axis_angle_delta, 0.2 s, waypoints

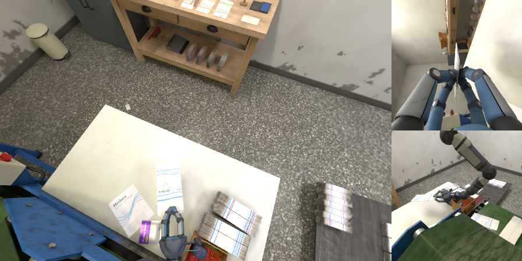R 141 78 946, 86 48 -17, -45 56 -70, 0, tips 0 -8 145, 8 1 145, 1 8 145, -8 -1 145. Base. Camera 252 22 1636, 33 14 -93, 39 -92 0

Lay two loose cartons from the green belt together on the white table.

position: 0.0 -0.1 0.0; thumb: -0.1 2.7 -2.2; index: -3.2 -0.8 -2.4; middle: 0.1 -3.2 -2.5; ring: 3.4 0.2 -2.8
base: 2.9 2.4 -1.7
